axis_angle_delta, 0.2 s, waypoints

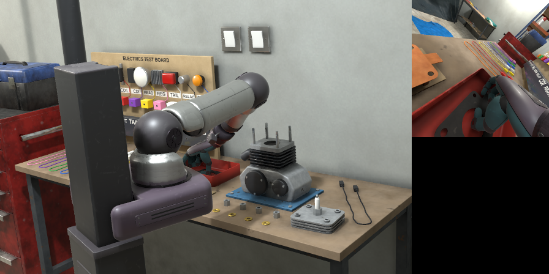R 429 479 803, -8 10 -99, -58 80 12, 20, tips 17 23 107, 17 71 109, 6 45 63, -10 43 56, -22 41 51. Base. Camera -523 -1169 1451, 50 82 -26, 84 -54 -7

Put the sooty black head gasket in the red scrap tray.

position: 0.1 -0.1 -0.2; rotation: -0.56 0.83 0.04 0.1; gripper: 2.9; thumb: -0.2 -0.9 0.0; index: -0.1 0.4 -0.1; middle: 0.0 -0.1 1.0; ring: 0.0 -0.2 0.7; little: 0.0 -0.2 0.6
base: 0.0 0.1 0.0
